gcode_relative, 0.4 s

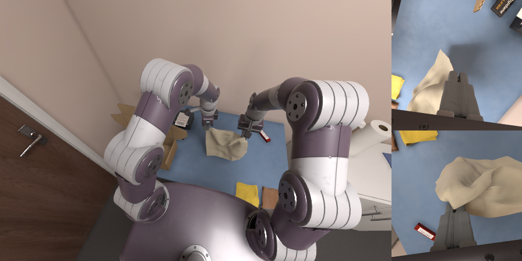R 436 -114 1078, -1 0 -100, 1 100 0, 2. L 442 73 1079, 1 0 -100, 97 25 1, 2. Base. Camera 9 17 1678, 55 14 -82, 24 -97 0

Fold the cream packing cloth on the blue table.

T1 G91 G1 X-1.0 Y-0.8 Z0.2 A0.0 B0.0 C0.0 S2.7
T2 G91 G1 X-1.3 Y-0.4 Z0.9 A0.0 B0.0 C0.0 S2.4
M100 (base) -70.8 -13.6 0.0
